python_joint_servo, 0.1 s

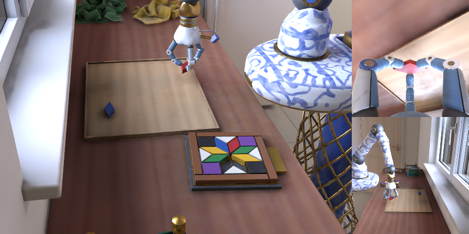R joints 29 35 -3 128 5 17 -67, 361 -186 53, 1 -1 -100, 86 51 0, 31, tips 0 -24 132, 20 11 132, -21 11 132. Torso joints 567. Base. Camera 640 1050 667, -17 -82 -54, -98 18 3
arm.servo_j([0.511, 0.607, -0.048, 2.238, 0.089, 0.291, -1.170])
arm.gripper.move(0.031)
arm.move_thumb(0.000, -0.024, 0.132)
arm.move_index(0.020, 0.011, 0.132)
arm.move_middle(-0.021, 0.011, 0.132)
torso.move(0.567)
base.move(0.000, 0.000, 0.000)

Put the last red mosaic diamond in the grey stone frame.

arm.servo_j([0.363, 0.566, -0.052, 2.324, 0.117, 0.250, -1.056])
arm.gripper.move(0.016)
arm.move_index(0.017, 0.011, 0.131)
arm.move_middle(-0.017, 0.010, 0.131)
